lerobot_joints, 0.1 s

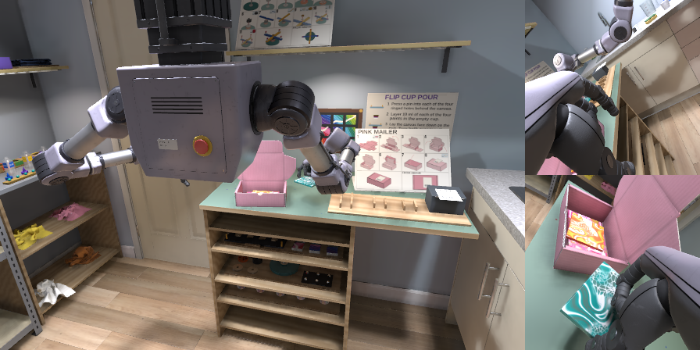R joints 35 14 62 -133 89 105, 587 -191 923, 0 0 -100, 33 94 0, 50, tips 18 6 125, 20 32 78, 5 110 125, -11 40 66, -27 38 59. L joints -21 58 123 -77 56 112, 290 195 1013, 7 -33 -94, -20 92 -34, 40, tips 15 -9 124, 24 -84 126, 5 -44 74, -11 -40 66, -27 -37 60. Torso joints 741. Base. Camera -701 -383 1448, 89 29 -36, 29 -96 -4
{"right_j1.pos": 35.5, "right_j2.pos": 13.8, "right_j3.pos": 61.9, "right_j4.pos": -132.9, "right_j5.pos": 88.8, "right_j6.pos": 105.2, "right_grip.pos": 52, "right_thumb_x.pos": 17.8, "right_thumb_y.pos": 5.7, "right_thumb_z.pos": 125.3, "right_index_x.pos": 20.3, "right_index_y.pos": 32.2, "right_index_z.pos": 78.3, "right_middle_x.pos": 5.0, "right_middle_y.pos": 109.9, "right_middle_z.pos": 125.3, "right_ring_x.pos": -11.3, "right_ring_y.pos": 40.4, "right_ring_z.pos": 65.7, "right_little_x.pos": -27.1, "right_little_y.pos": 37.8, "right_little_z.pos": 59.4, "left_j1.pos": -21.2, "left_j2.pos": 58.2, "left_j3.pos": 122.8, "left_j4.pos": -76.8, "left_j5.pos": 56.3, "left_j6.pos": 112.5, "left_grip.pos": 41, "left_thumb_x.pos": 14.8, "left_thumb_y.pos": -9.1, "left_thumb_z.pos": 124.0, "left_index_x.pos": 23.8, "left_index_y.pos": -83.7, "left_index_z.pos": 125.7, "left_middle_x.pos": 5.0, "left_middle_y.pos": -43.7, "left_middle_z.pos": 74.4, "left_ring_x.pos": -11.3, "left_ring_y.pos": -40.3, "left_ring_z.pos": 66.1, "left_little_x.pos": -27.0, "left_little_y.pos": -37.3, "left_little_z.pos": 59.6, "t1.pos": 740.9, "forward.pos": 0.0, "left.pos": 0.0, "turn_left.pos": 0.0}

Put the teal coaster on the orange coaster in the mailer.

{"right_j1.pos": 36.9, "right_j2.pos": 8.3, "right_j3.pos": 60.6, "right_j4.pos": -136.6, "right_j5.pos": 91.9, "right_j6.pos": 101.3, "right_grip.pos": 37, "right_thumb_x.pos": 17.7, "right_thumb_y.pos": 19.8, "right_thumb_z.pos": 125.2, "right_index_x.pos": 20.3, "right_index_y.pos": 32.1, "right_index_z.pos": 78.2, "right_middle_x.pos": 5.0, "right_middle_y.pos": 94.9, "right_middle_z.pos": 127.3, "right_ring_x.pos": -11.5, "right_ring_y.pos": 40.4, "right_ring_z.pos": 65.1, "right_little_x.pos": -27.1, "right_little_y.pos": 37.8, "right_little_z.pos": 59.4, "left_j1.pos": -21.3, "left_j2.pos": 58.3, "left_j3.pos": 122.8, "left_j4.pos": -76.7, "left_j5.pos": 56.2, "left_j6.pos": 112.4, "left_grip.pos": 41, "left_thumb_x.pos": 15.0, "left_thumb_y.pos": -9.6, "left_thumb_z.pos": 124.4, "left_index_x.pos": 23.9, "left_index_y.pos": -83.7, "left_index_z.pos": 125.6, "left_middle_x.pos": 5.0, "left_middle_y.pos": -43.7, "left_middle_z.pos": 74.5, "left_ring_x.pos": -11.3, "left_ring_y.pos": -40.3, "left_ring_z.pos": 66.2, "left_little_x.pos": -27.2, "left_little_y.pos": -37.3, "left_little_z.pos": 59.7, "t1.pos": 740.9, "forward.pos": 0.0, "left.pos": 0.2, "turn_left.pos": 0.0}
